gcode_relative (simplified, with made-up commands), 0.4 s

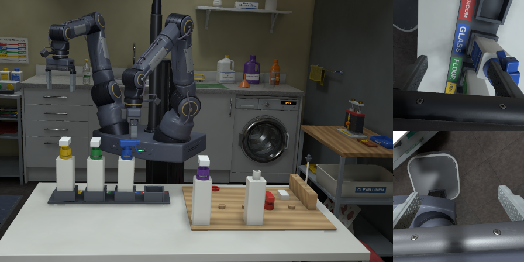R 307 -260 356, 0 0 -100, 0 -100 0, 110. L 412 154 215, 0 0 -100, 81 58 0, 86. Base. Camera 1867 1035 635, -90 -38 -22, -40 91 5

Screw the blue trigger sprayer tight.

T2 G91 G1 X41.5 Y15.8 Z0.1
